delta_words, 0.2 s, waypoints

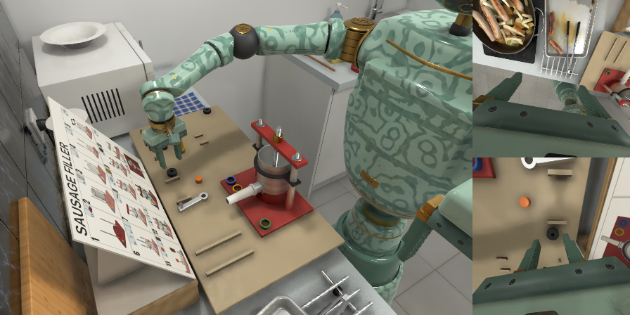R -197 608 665, 1 100 0, -72 0 -69, 44. L 225 318 138, 0 100 0, -48 0 87, 110. Base. Camera 730, -1 67 74, 100 1 0

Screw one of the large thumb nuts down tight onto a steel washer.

R left 5 down 17 away 1 tipleft 1 L right 1 B500500500
